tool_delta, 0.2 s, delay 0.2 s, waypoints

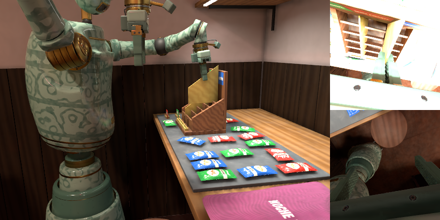R -67 24 720, 0 100 0, 2 0 -100, 110. L 176 123 1184, 14 99 3, 15 1 -99, 3. Base. Camera 1179, 0 22 98, 100 2 0

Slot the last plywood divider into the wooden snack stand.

R500500500 L499500510500500500497 B500500500
